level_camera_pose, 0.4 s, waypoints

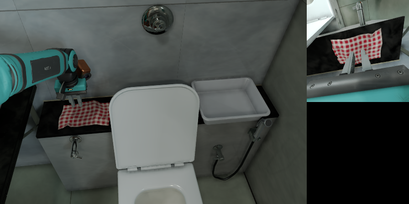R -299 761 695, 0 100 3, -99 1 -12, 18. Camera 1464, 1 73 68, 100 -2 0
R425690424500600503401501488018

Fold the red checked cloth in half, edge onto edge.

R419687420500600500401500488018
